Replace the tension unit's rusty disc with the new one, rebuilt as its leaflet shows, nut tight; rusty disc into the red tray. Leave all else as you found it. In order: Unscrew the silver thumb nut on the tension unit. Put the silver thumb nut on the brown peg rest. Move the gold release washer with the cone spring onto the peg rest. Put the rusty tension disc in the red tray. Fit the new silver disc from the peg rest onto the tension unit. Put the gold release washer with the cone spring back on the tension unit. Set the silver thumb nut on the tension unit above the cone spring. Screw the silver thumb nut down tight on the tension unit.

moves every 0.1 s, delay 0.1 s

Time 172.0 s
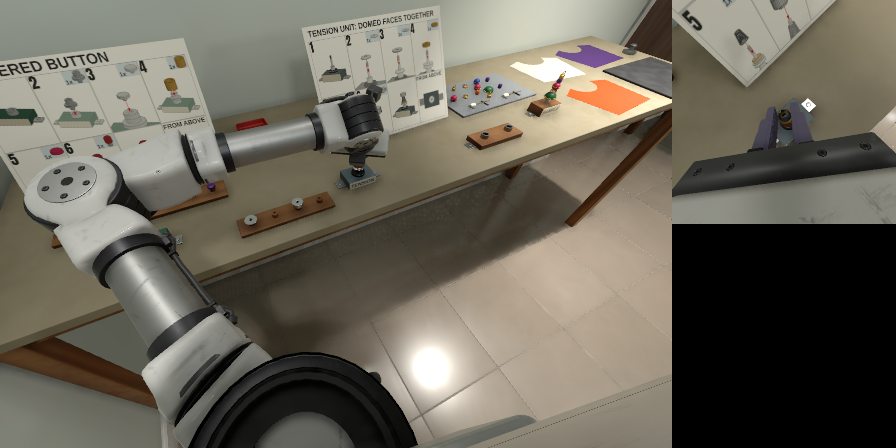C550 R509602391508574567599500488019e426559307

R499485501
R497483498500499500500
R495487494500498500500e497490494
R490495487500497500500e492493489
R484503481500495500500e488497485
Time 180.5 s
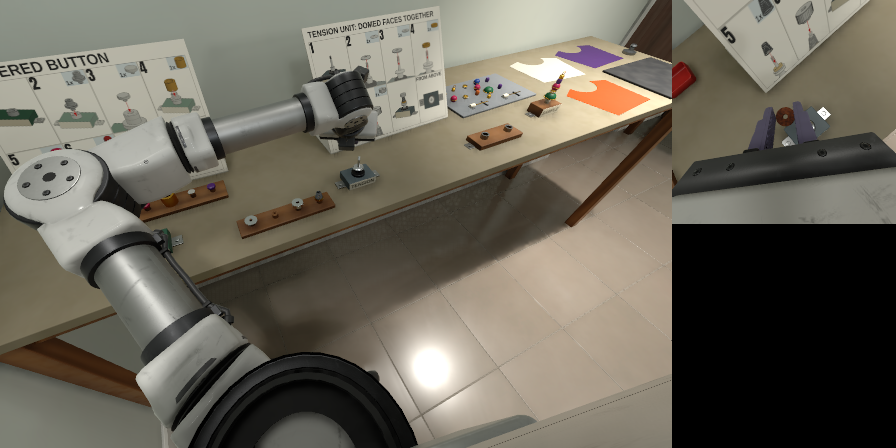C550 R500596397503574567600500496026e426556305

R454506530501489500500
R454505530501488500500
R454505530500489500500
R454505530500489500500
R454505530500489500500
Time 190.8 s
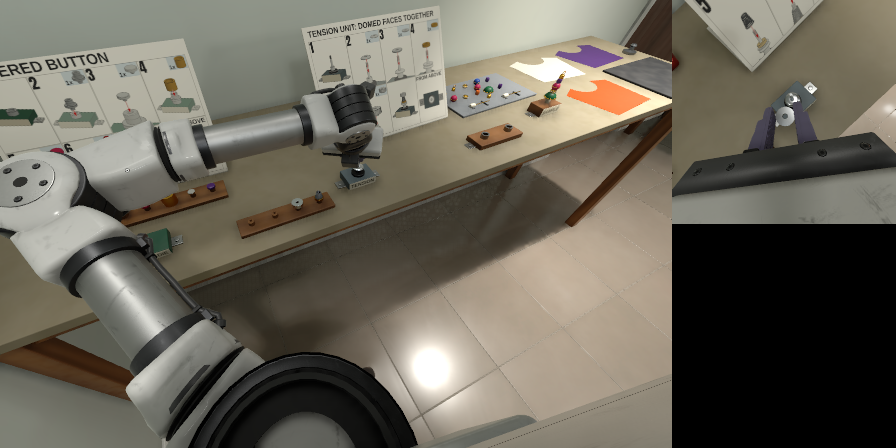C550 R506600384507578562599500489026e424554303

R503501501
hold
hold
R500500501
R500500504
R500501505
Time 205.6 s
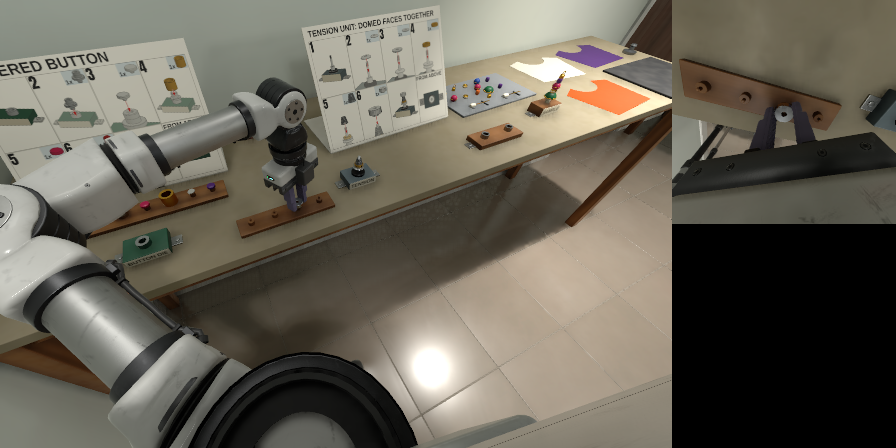C550 R474616361501600500556500583023e416556292

R501482501500499500500
R506477504500495500500
R513478509500491500500
R523479517499484501500
R532481524499477500500e526487530
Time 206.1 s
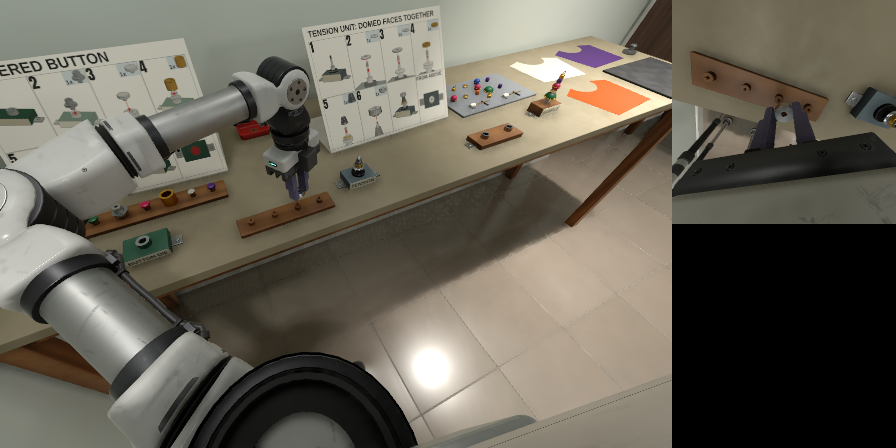C550 R476607363501600500550500586023e418552294

R536481528500473500500e530488532
R536482528501472500500
R537482528501472500500
R538485528500472500500
R536492527500474500500
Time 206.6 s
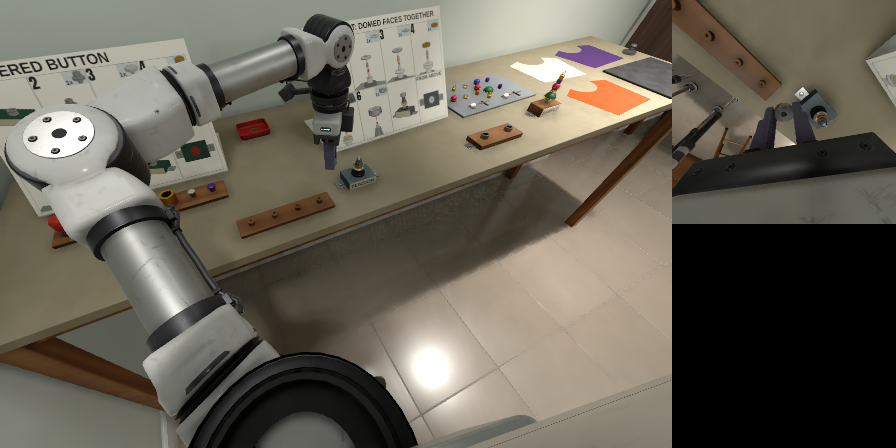C550 R492598376500600500510500599023e435544310

R532500525500476500500
R524503519501482500500
R516503512501489500500
R507502506500495500500
R502501502500498500500
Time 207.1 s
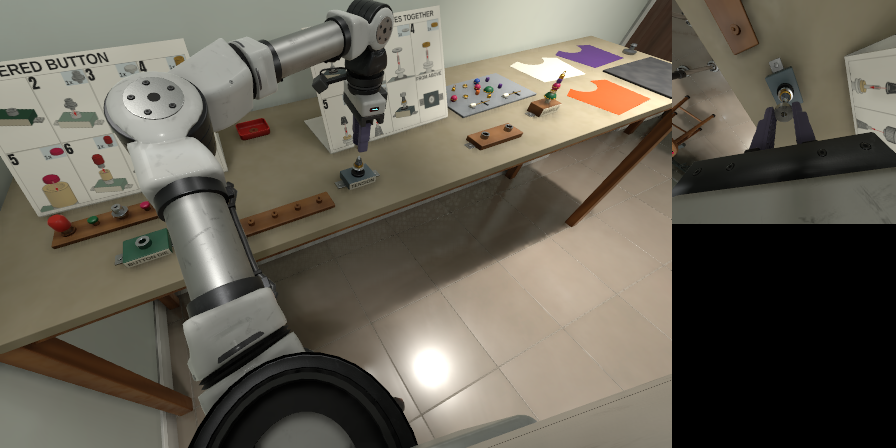C550 R509596388500600500469500595023e451542321

hold
hold
hold
R499502500
R499504500
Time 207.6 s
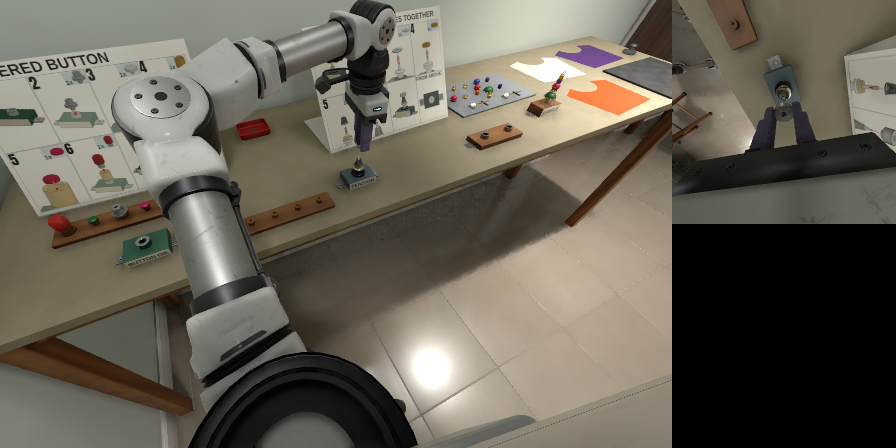C550 R510597389500600500466500594023e451543321

R499506500
R499506499
R499506499
R499505500
R499506500
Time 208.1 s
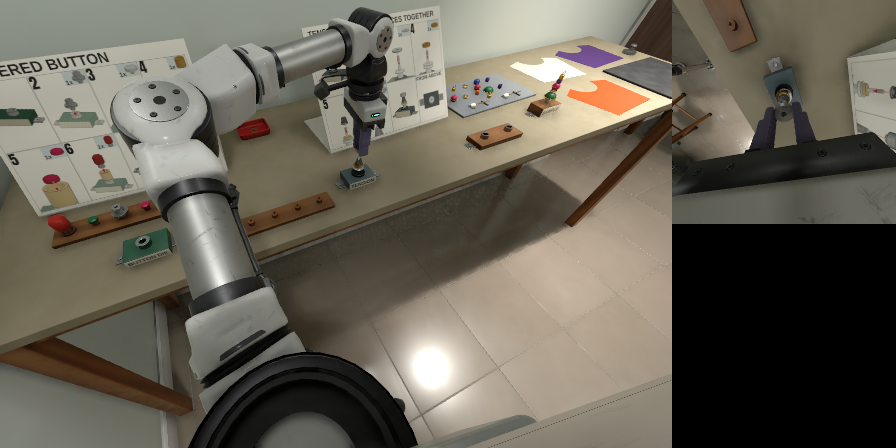C550 R509600389500600500466500594023e450544321

R499506499
R499505499
R499503500
R500503500
R500504500
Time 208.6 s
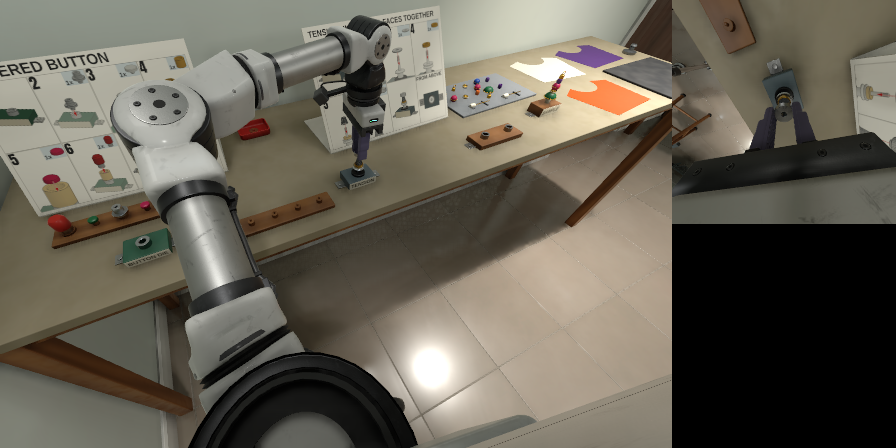C550 R509602389500600500466500594023e450545321

R500504500
R500503500
R500502500
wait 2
R500502500500506500500
R500503500500513500500
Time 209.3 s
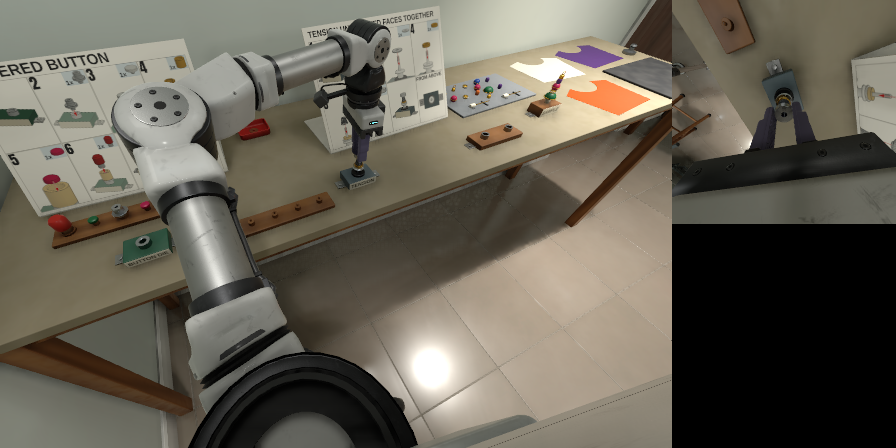C550 R509603389500600500466500594023e449545321

R500503500500522500500
R500503500500531500500
R500503500500542500500
R500503500500552500500
R500503500500556500500
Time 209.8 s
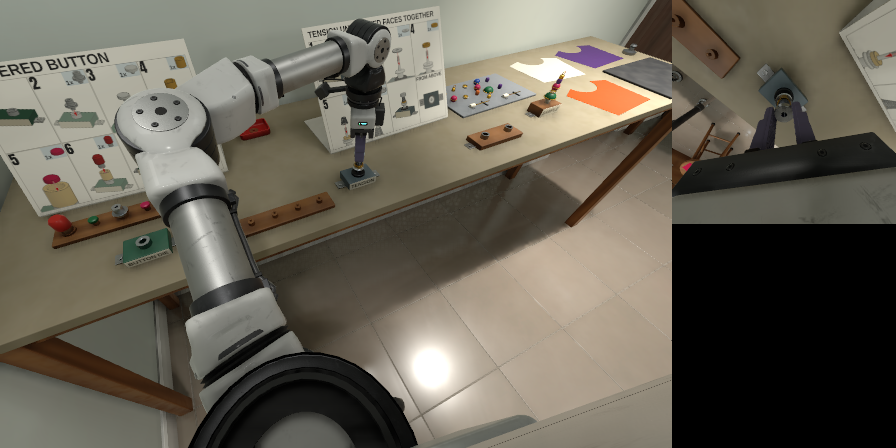C550 R509603389500600500513500599023e449548322

R500503500500557500500
R500503499500557500500
R500503499500557500500
R500503499500557500500e498513503
R500503499500557500500
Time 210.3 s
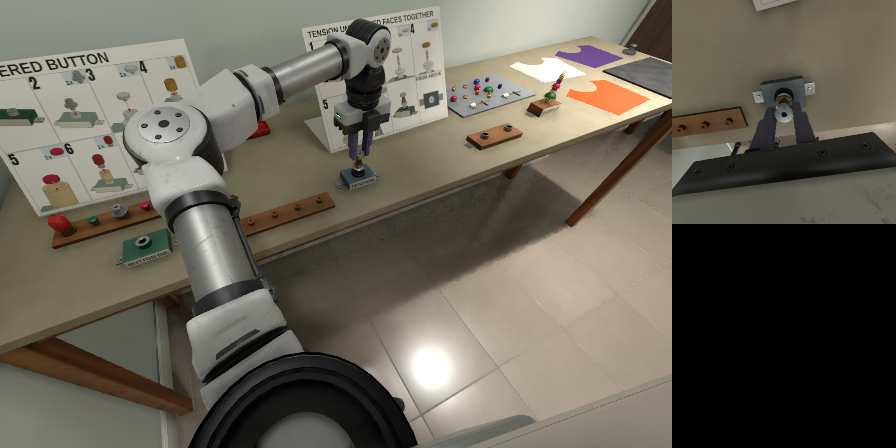C550 R509603389500600500587500550023e448552323

R500503499500557500500
R499503499500557500500
R499503499499557500500
R499503499499557500500
R499503499500557501500
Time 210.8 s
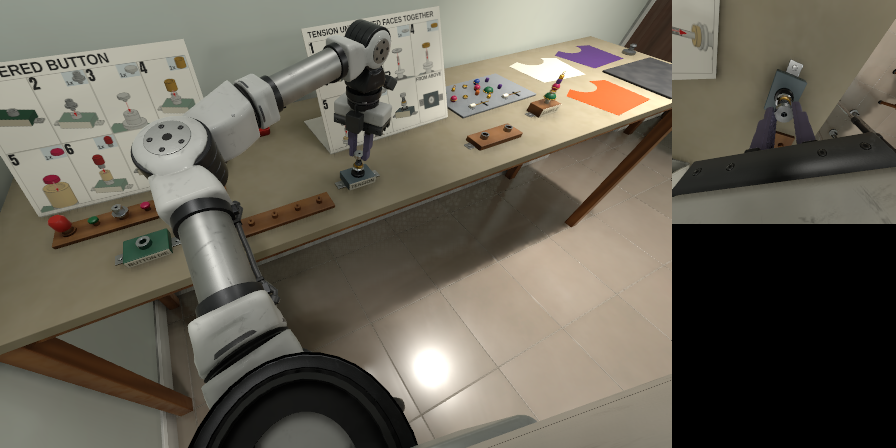C550 R509604389500600501581500442023e448557324

R499503499500557501500
R499503500500557500500
R499503500500557500500
R498503500500557501500
R498503500500557501500
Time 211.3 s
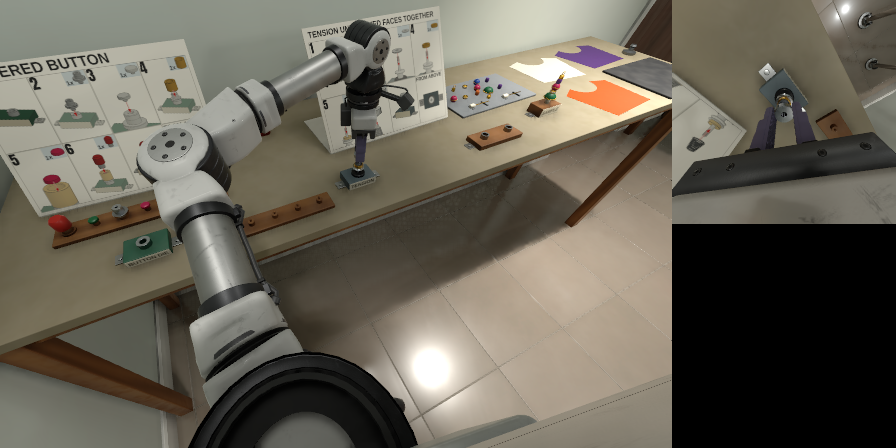C550 R509604389501600501491501400023e447560325

R499503500500557501500
R499503500500556501500
R499503500500556500500
R499503500500557500500
R499503500500557500500
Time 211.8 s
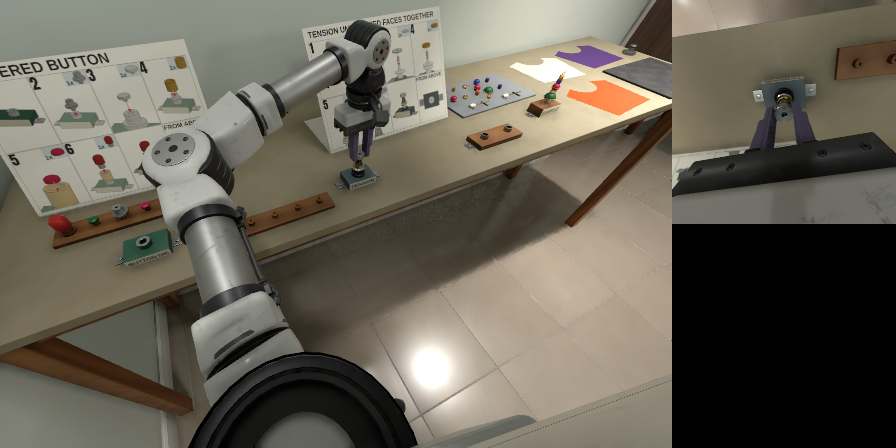C550 R509604389500600500410500456023e448562325

R499503501500556500500
R499503501501548500500
R499502501501537500500e500506501
R499502500500521500500
R499502500500508500500
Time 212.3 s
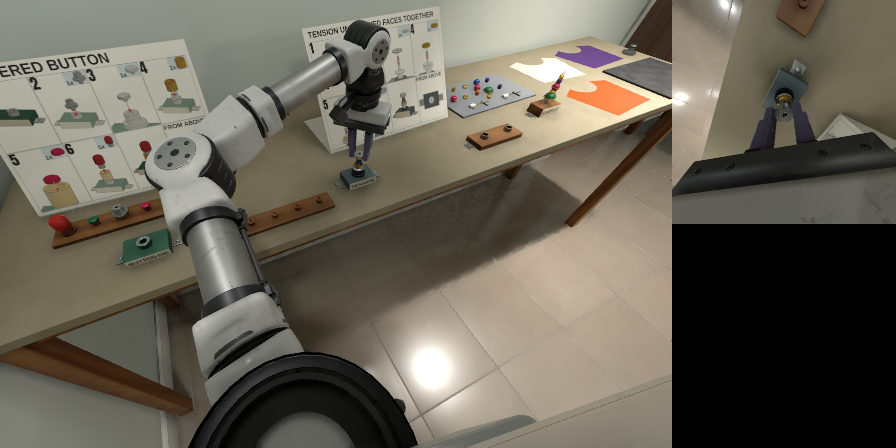C550 R509604389500600500410500543023e448564326

hold
hold
R499502500500500500510
R499501500500497500500
R499501500500486500500
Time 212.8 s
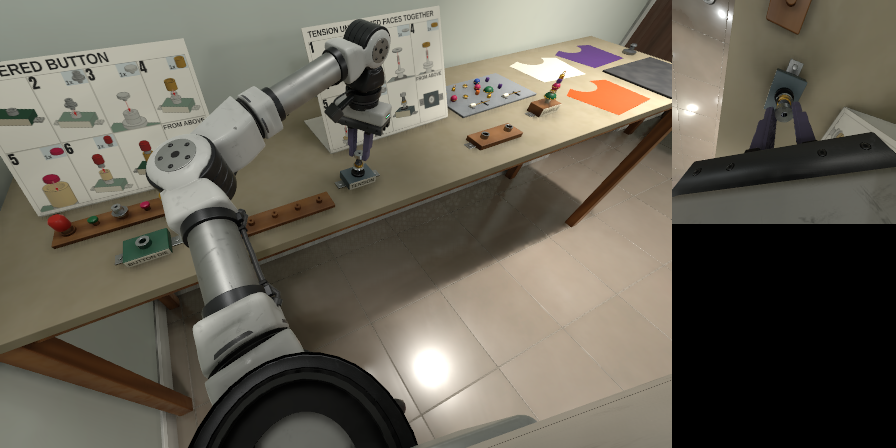C550 R509603389500600500413500549024e448564325

R500500500500474500500e500490499
R501499500500461500500e500482497
R500499500499452500500
R500500500499448500500
R500500501500448500500
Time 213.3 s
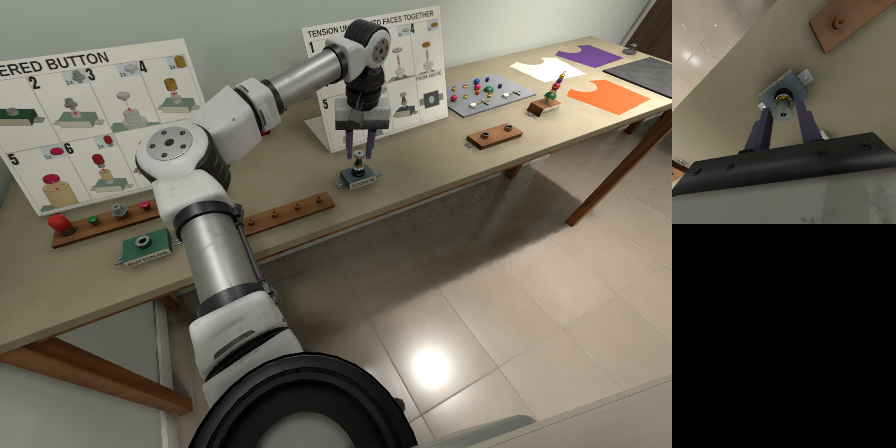C550 R509603389500600500401500487033e448559324

R500500500500448500500
R500500500500448500500
R500500500500447500500
R500500500500447500500
R500500500500448500500
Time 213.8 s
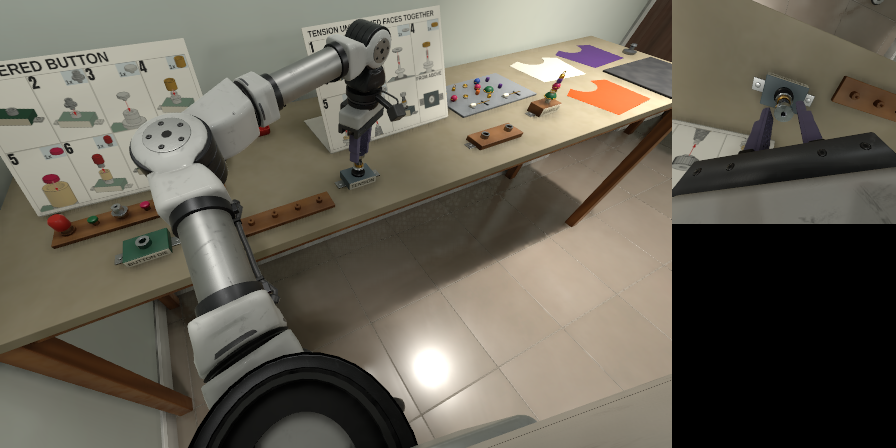C550 R509603389500600500454500411033e448556324

R500500500500448500500
R500500500500447500500
R500500500500447499500
R500500500500448499500
R500500500500448500500e500500500
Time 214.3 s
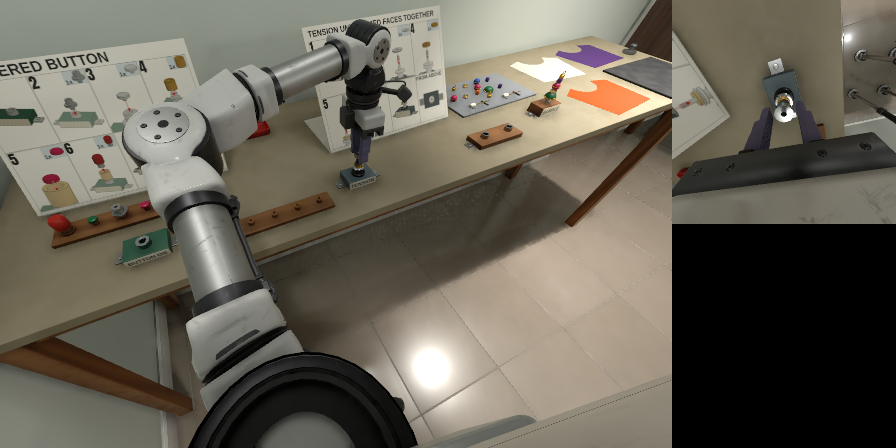C550 R509603389500600500547500412033e448552323

R500500500499447500500
R500500500499447500500
R500500500500448500500
R500500500500448500500
R500500500500448500500
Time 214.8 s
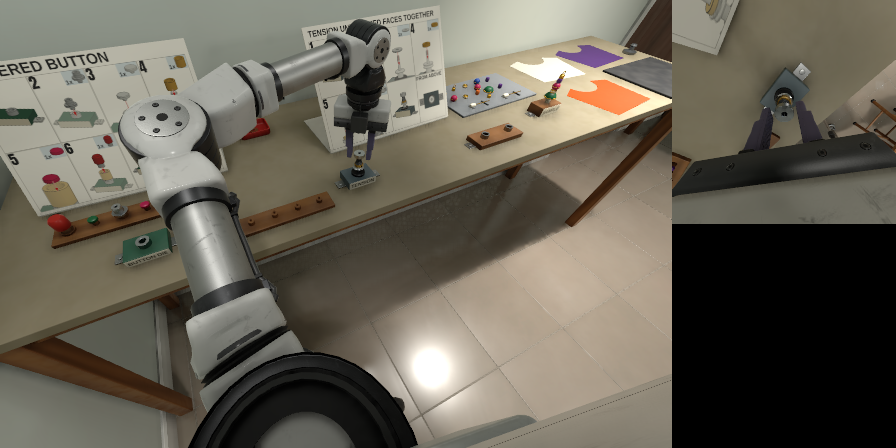C550 R509604389500600500599500489033e449549322

R500500500500447500500
R500500500500447500500
R500500500500448500500
R500500500500448500500e501497500
R500500500499449500500
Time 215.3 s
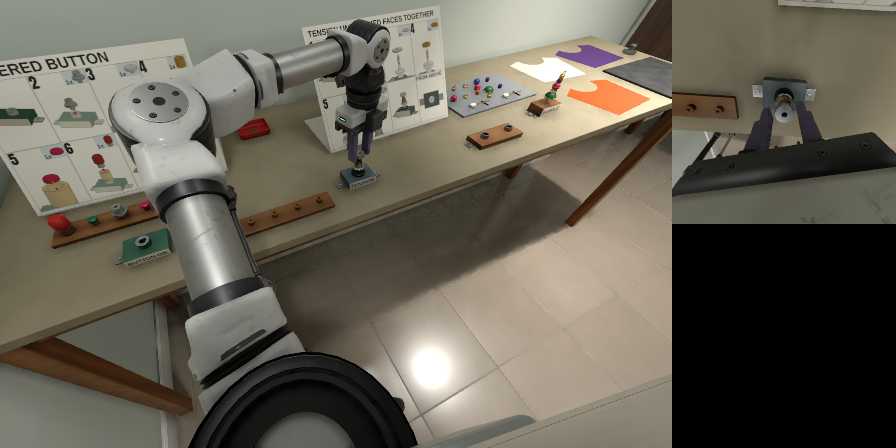C550 R509604389500600500566500575033e450544321

R500500500499456500500e499504501
R500500500500466500467e498508502
R500500500500481500500
R500500500500496500500
R500500500500513500500
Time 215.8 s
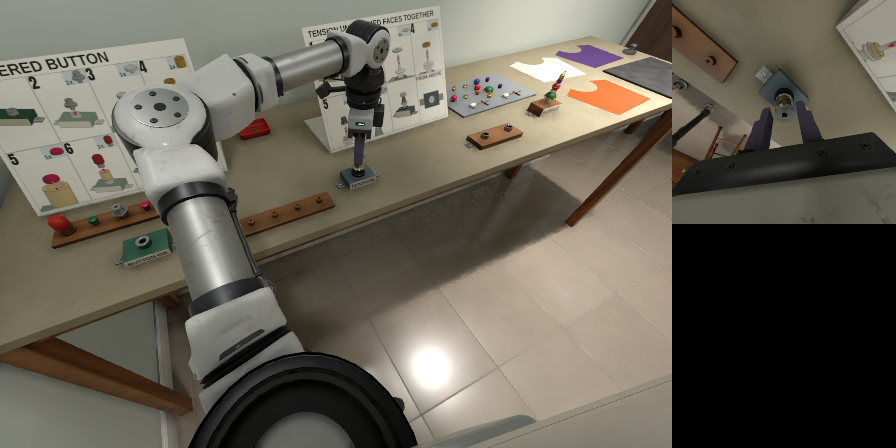C550 R509604389500600500511500599030e449546321

R500500500500527500500
R500500500500540500500
R500500500500549500500
R500500499501553500500
R500500499501553500500
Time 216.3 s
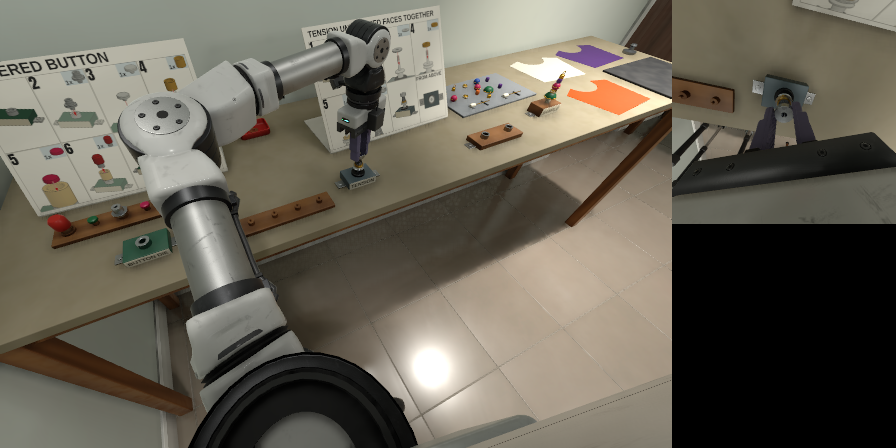C550 R509604389500600500562500579023e449549322

R500500499500553500500
R500500499500553500500
R500500499500553500500
R499500499500553500500
R499500499500553500500
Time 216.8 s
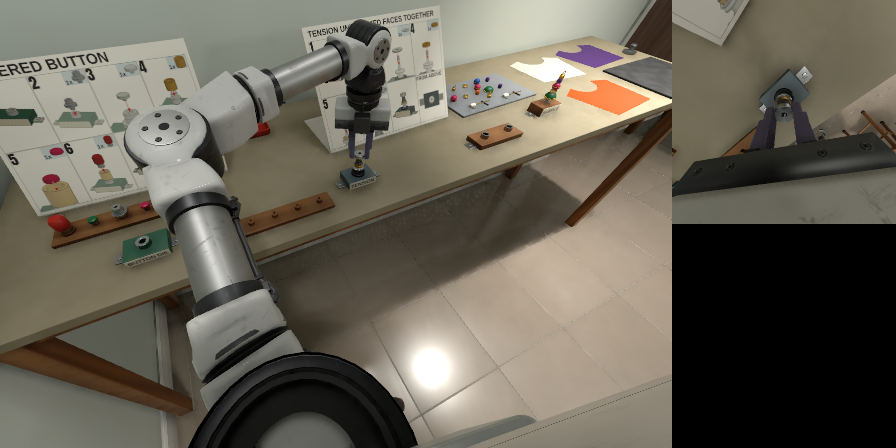C550 R509604389500600501600500493023e448553323

R499500499500553500500
R499500499500553501500
R499500499500553501500
R499500499500553500500
R499500500500553500500
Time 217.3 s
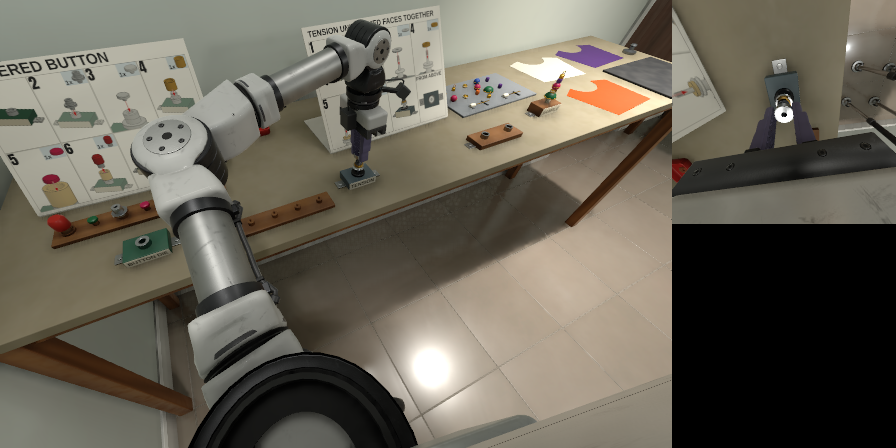C550 R509604389500600500541500409023e448556324

R499500500500553501500
R498500500500553501500
R499500500500554500500
R499500500500553500500
R499500500501553500500
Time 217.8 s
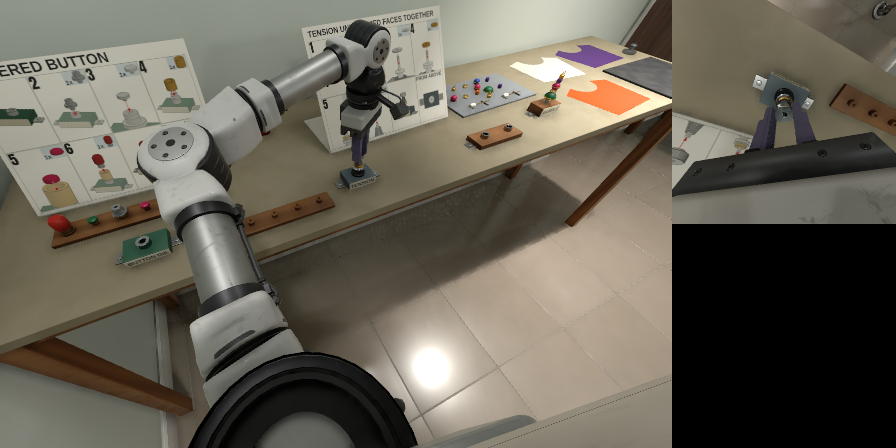C550 R509604389500600500447500415023e448559325

R499500500501553500500
R499500500500553500500
R499500500500553500500
R499500501501553500500
R499500501501552500500
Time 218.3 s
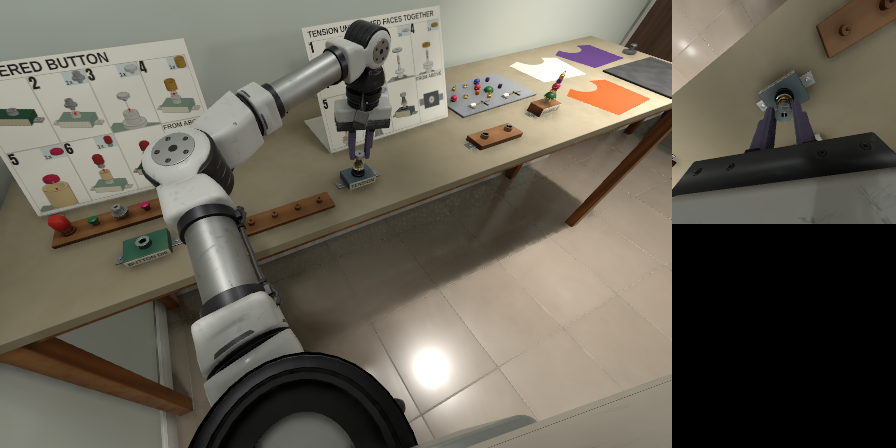C550 R509604389500600500400500497023e448561325

R499500501500545500500
R499500500500535500500
R499500500500519500500
R499500500500507500500
hold
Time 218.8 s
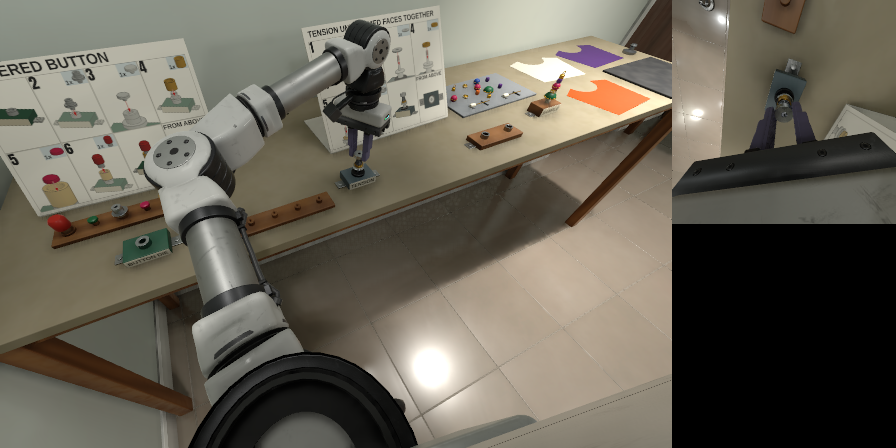C550 R509604389500600500416500555023e448563325

hold
R499500500500498500510
R499500500500496500500
R499500500500485500500e500503501
R499500500500473500500
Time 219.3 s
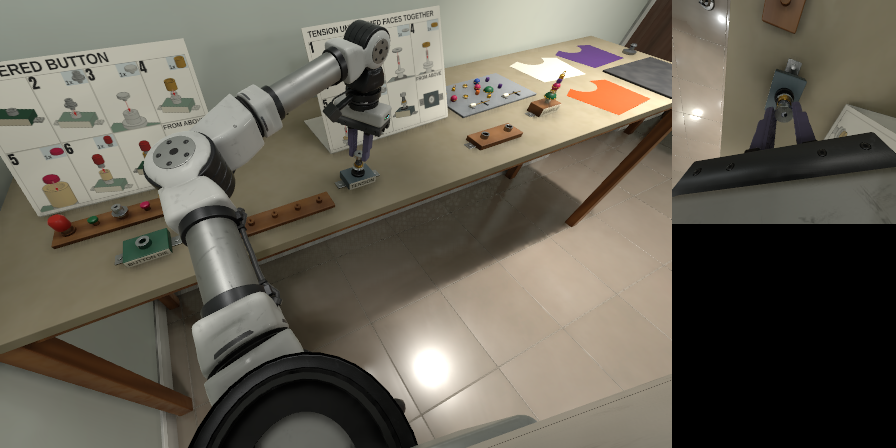C550 R509604389500600500415500552024e448563325

R500500500500460500500
R501500500500451500500
R501500500500447500500
R500500500499447500500
R500500500499447500500
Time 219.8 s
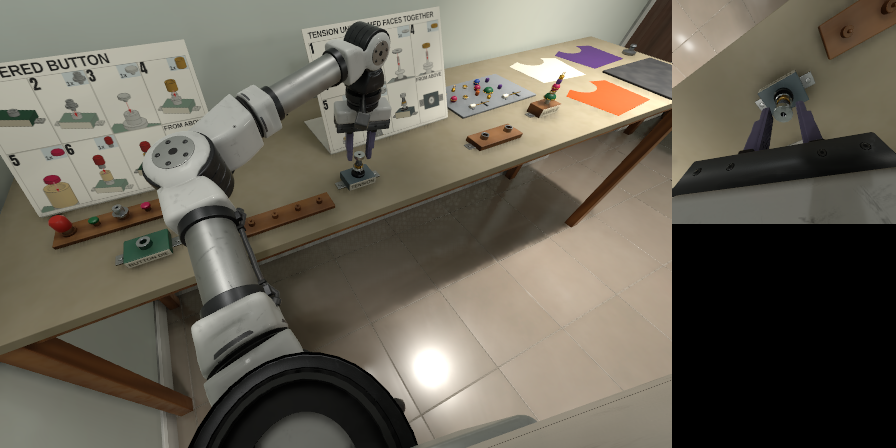C550 R509604389500600500404500474033e447563325

R500500500500447500500
R500500500500447500500
R500500500500446500500
R500500500500446500500
R500500500500447500500
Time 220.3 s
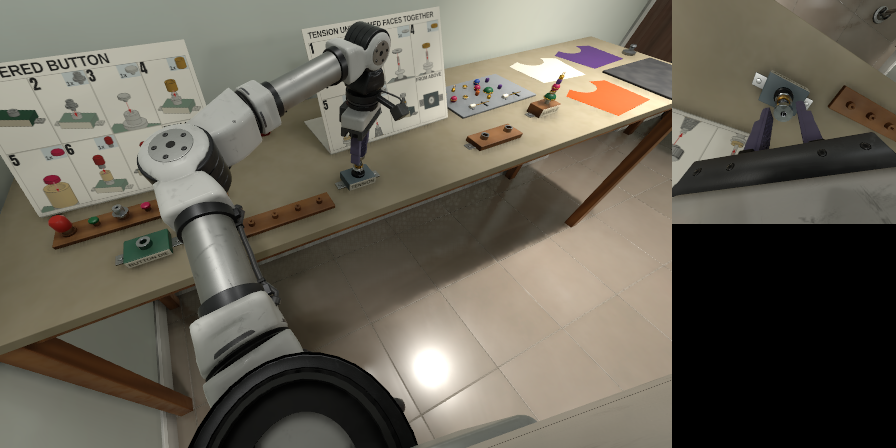C550 R509604389500600500459500409033e448560325

R500500500500447500500
R500500500500447500500e500498499
R500500500500447500500
R500500500500447499500
R500499500500446499500
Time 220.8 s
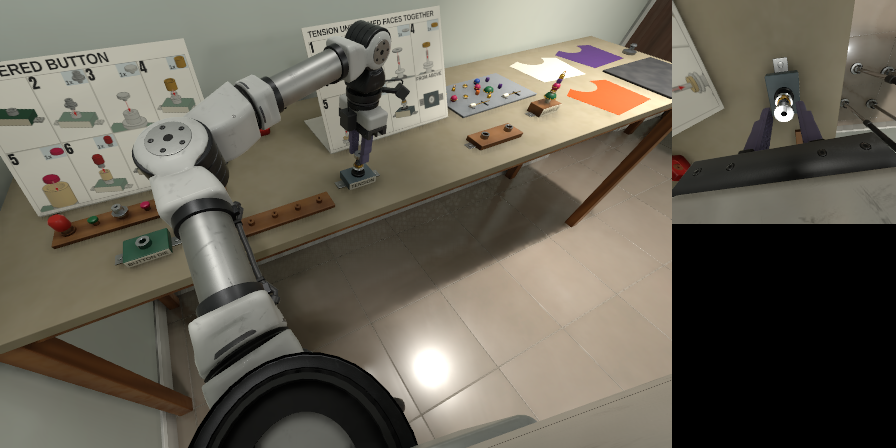C550 R509604389500600500561500421033e448557324

R500500500500446500500
R500500500499447500500
R500500500499447500500
R500500500500447500500
R500500500500447500500
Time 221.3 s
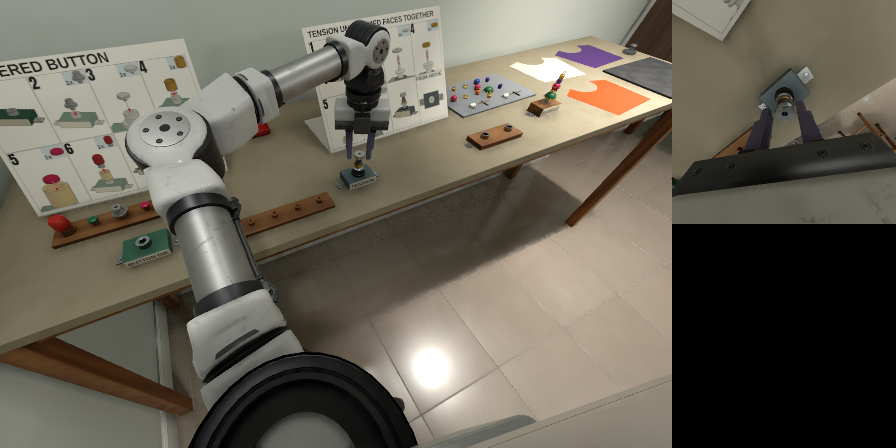C550 R509604389500600500600500497033e448553323

R500500500500447500500
R500500500500446500500
R500500500500446500500
R500500500500448500500e502494499
R500500500500456500500
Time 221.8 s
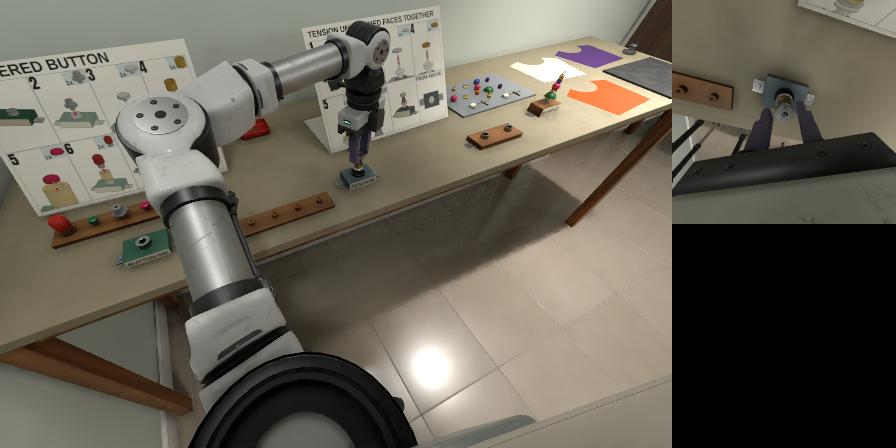C550 R509604389500600500549500587033e449548322

R500500500499466500467
R500500500499481500500
R500500500500496500500
R500500500500513500500
R500500500500527500500
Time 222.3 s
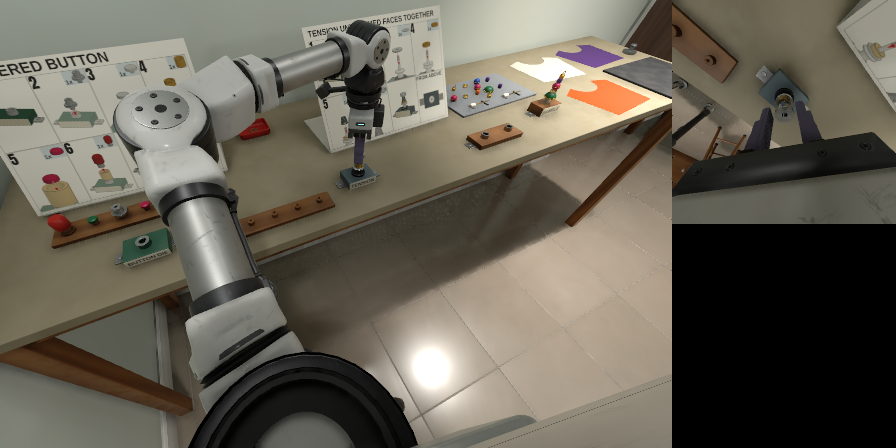C550 R509604389500600500511500599033e449546322

R500500500500540500500
R500500500500548500500
R500500499500552500500
R500500499500553500500
R500500499500554500500
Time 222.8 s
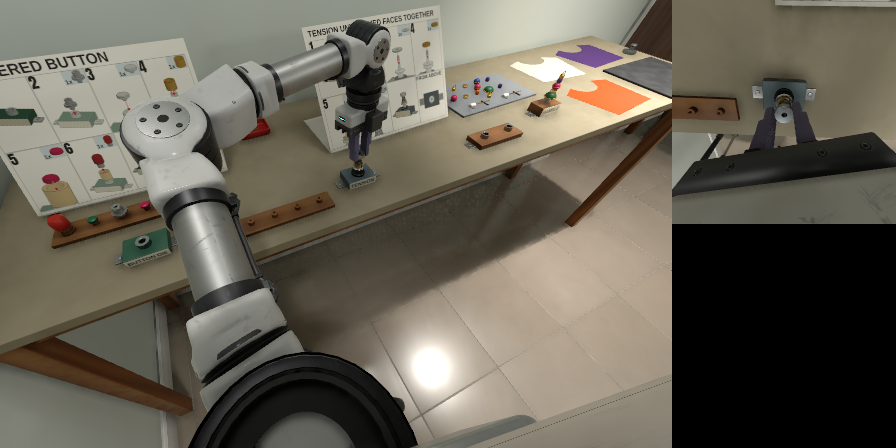C550 R509604389500600500581500559024e449550322

R500500499500553500500
R500500499500553500500
R500500499500553500500
R499500499500553500500
R499500499500554500500
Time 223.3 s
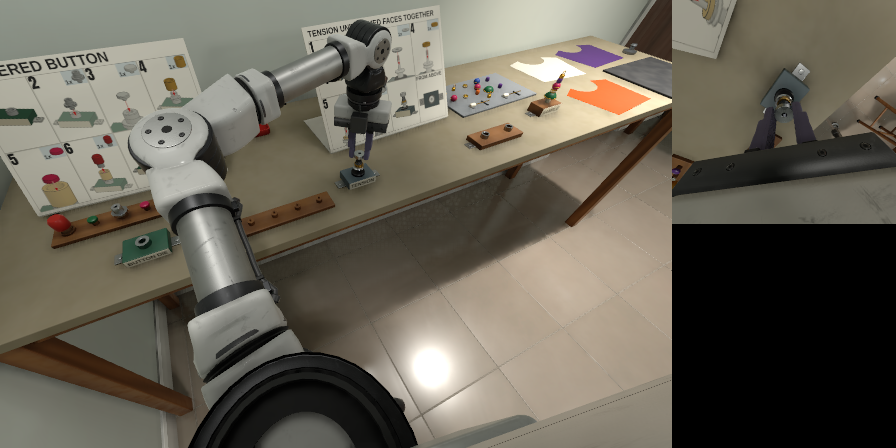C550 R509604389500600500594500466024e448554323

R499500499500554500500
R499500499500553500500
R499500499500553500500
R499500499500553500500
R498500500500553500500
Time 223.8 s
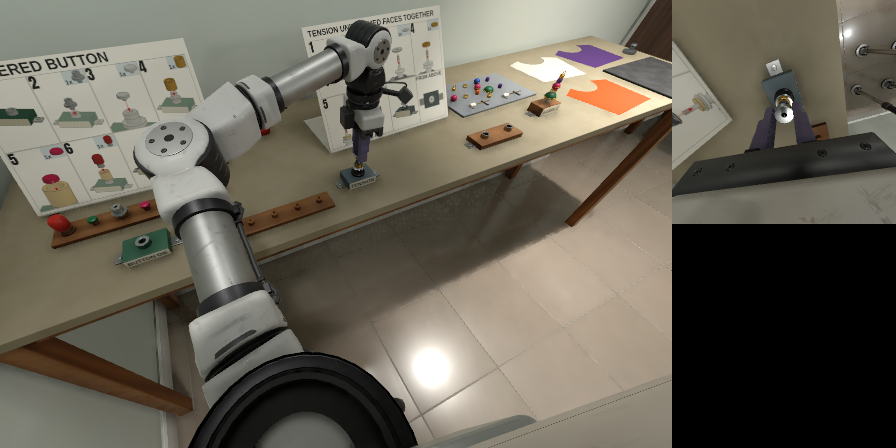C550 R509604389500600500524500403024e448557324

R498500500500553500500
R498500500500553500500
R498500500501553500500
R498500500501553500500
R498500500501553500500
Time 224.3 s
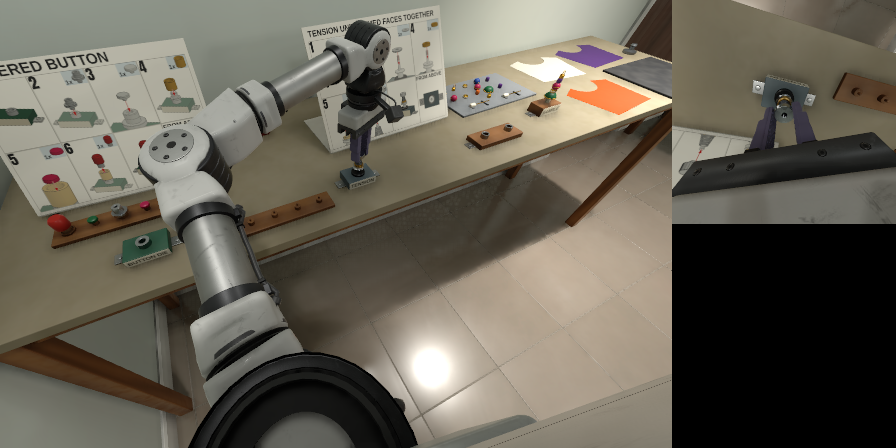C550 R509604389500600500432500426024e448560325

R499500501500553500500
R499500501500553500500
R499500501501553500500
R499500501501552500500
R499500501501544500500
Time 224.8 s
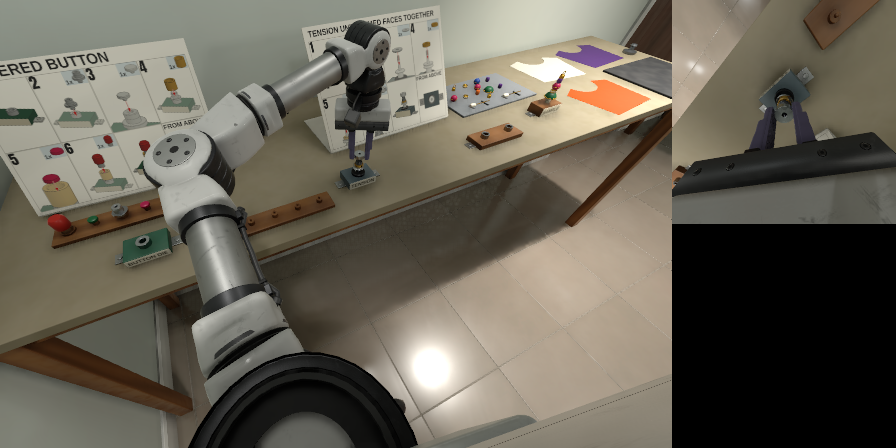C550 R509604389500600499400500505024e448562325

R499500501501534500500
R499500501501520500500
hold
hold
hold
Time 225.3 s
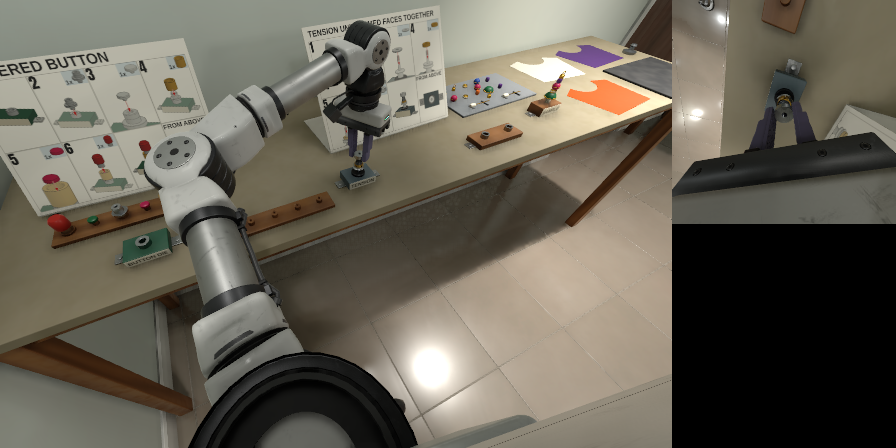C550 R509604389500600500416500554024e448563325

R499500501500499500510
R499500501500496500509
R500500501500485500500
R500500501500473500500e500501500
R500500500500460500500
R500500500500451500500
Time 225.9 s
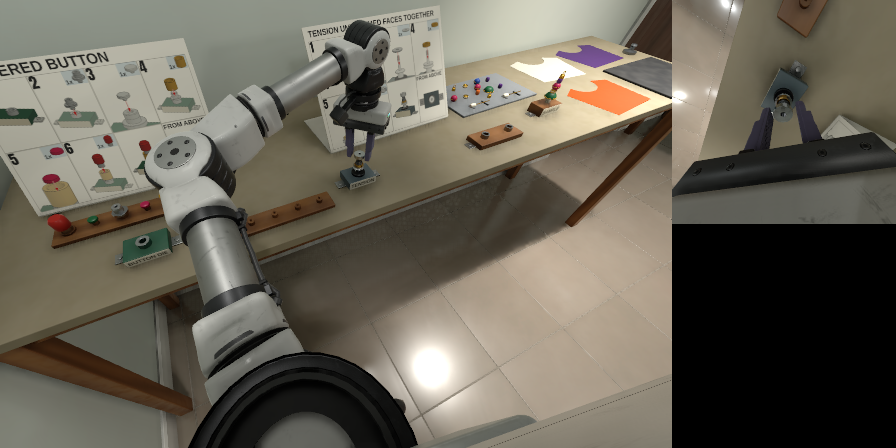C550 R509604389500600500404500529033e448563325

R500499500500448500500
R500500500500447500500
R500500500500447500500
R500500500500447500500
R500500500499447500500
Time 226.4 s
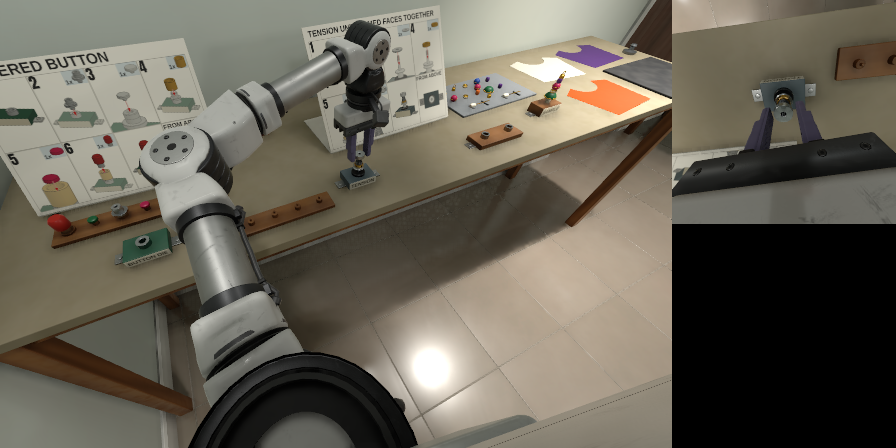C550 R509604389500600500421500438033e448561325

R500500500499447500500e500500500
R500500500500447500500
R500500500500447500500
R500500500500447500500
R500500500500447500500
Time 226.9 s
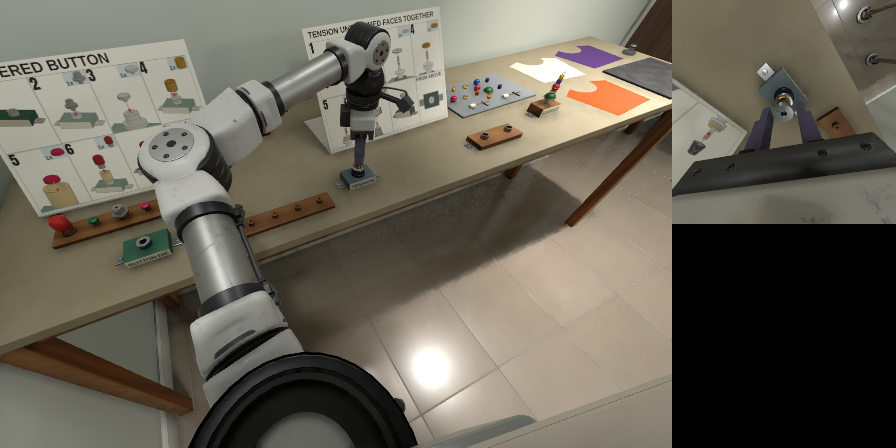C550 R509604389500600500507500400033e448560325

R500500500500447500500
R500500500500447500500
R500500500500447500500
R500500500500447500500
R500500500500446500500
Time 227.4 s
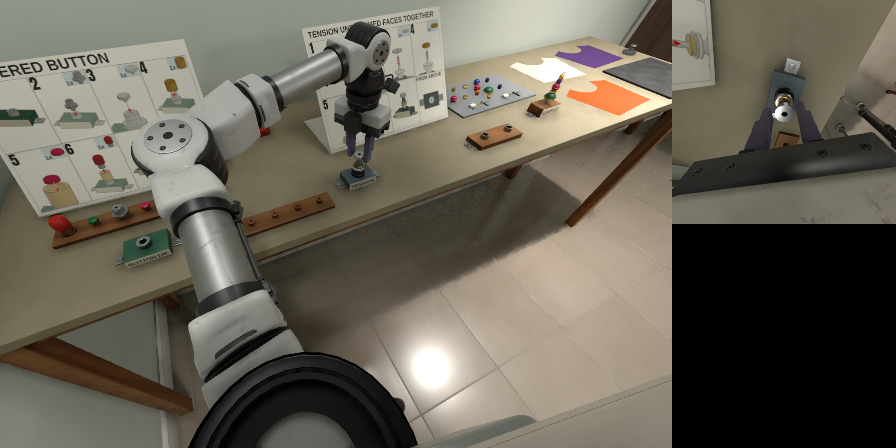C550 R509604389500600500587500450033e448556324

R500500500500446500500
R500500500500447500500
R500500500500447500500
R500499500500447500500
R500500500500447500500
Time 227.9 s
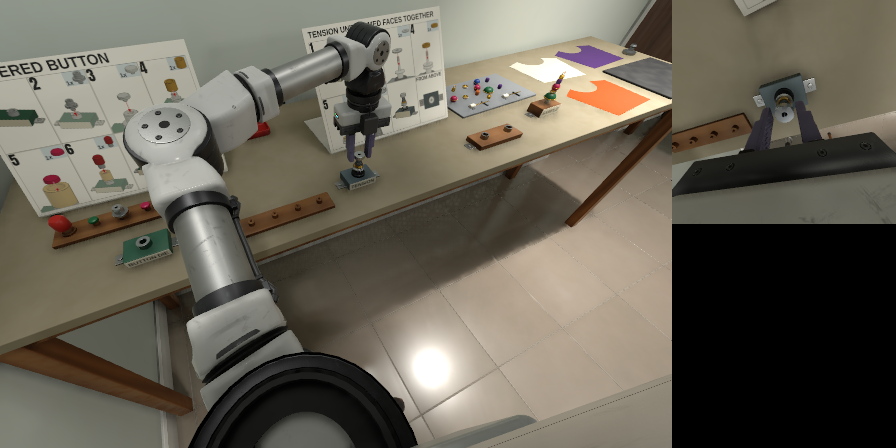C550 R509604389500600500589500545033e448552323

R500500500500447500500e500496498
R500500500500449500500
R500500500500456500500
R500500500500465500467
R500500500500481500500
